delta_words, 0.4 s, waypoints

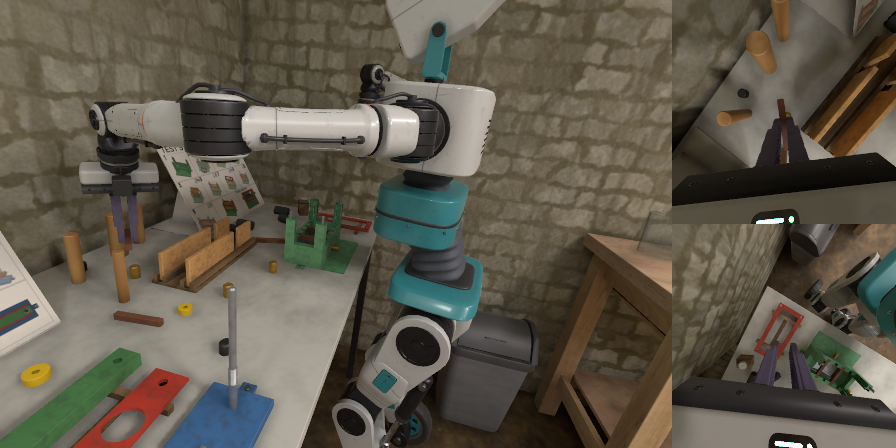R 106 157 1155, 0 100 0, 13 0 -99, 20. L -433 320 674, -12 98 17, 85 1 53, 11. Base. Camera 430, 4 34 94, 99 -10 0

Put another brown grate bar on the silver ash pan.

R away 1 L right 121 up 32 away 74 ccw 13 tipright 1 close 11 B500500500
